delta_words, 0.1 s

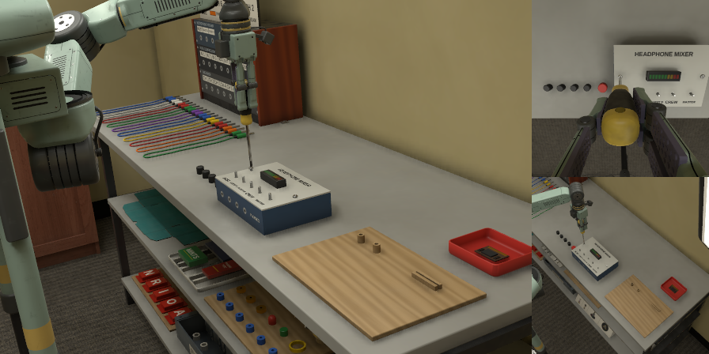R -79 347 1474, 0 100 0, 45 0 -89, 30. Base. Camera 576, -3 34 94, 100 8 0

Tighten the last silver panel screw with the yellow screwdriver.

R right 2 up 1 near 1 ccw 29 close 11
